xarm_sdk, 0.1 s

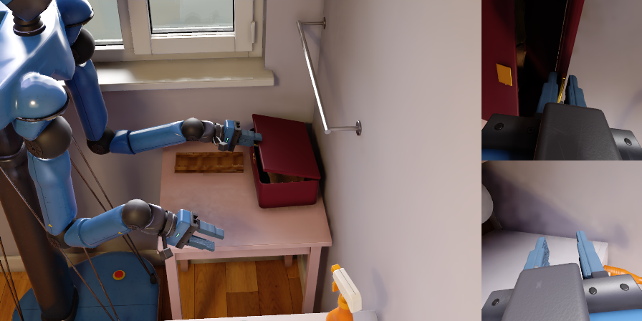R 477 -315 251, 87 1 -49, 49 0 87, 42. L 627 187 178, 96 5 -28, 28 1 96, 15. Base. Camera 495 -1392 1468, 4 75 -66, 100 -5 0
right.set_servo_cartesian([477.2, -315.4, 250.8, 119.4, 0.0, 90.6])
right.set_gripper_position(384)
left.set_servo_cartesian([626.9, 187.3, 178.1, 106.1, -0.3, 93.0])
left.set_gripper_position(140)
base.move(0.0, 0.0, 0.0)

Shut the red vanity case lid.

right.set_servo_cartesian([477.1, -315.4, 251.1, 119.4, 0.0, 90.6])
left.set_servo_cartesian([625.3, 186.8, 177.7, 105.8, -0.2, 93.0])
left.set_gripper_position(138)
base.move(-0.1, 0.0, 0.0)
